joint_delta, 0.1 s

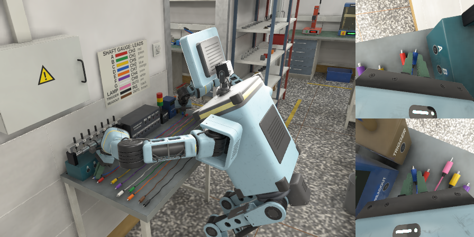R joints 132 51 -112 102 -116 84 -71, 582 -372 26, 28 -41 -87, -81 -58 1, 13. L joints 130 53 -110 92 -116 84 -72, 597 436 22, 21 46 -86, 90 -43 -1, 13. Torso joints 325. Base. Camera -297 1140 829, 47 -77 -44, -86 -51 -3

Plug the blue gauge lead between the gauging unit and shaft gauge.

R531514512554514526488494 L540523486553509509485487 T499
